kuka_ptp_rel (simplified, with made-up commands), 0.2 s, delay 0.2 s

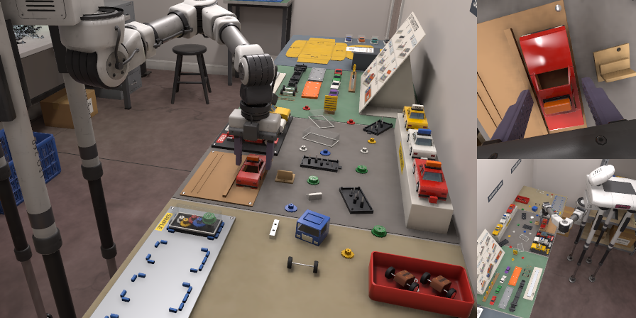R joints -62 99 95 134 87 81 34, 584 -27 839, -1 1 -100, 97 -26 -1, 62. Torso joints 588. Base. Camera 555 -916 1322, -1 88 -47, 100 1 1

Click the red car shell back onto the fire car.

PTP_REL {A1 0.03, A2 -0.11, A3 0.23, A4 -0.10, A5 0.21, A6 -0.08, A7 0.06}
GRIP(38.8)
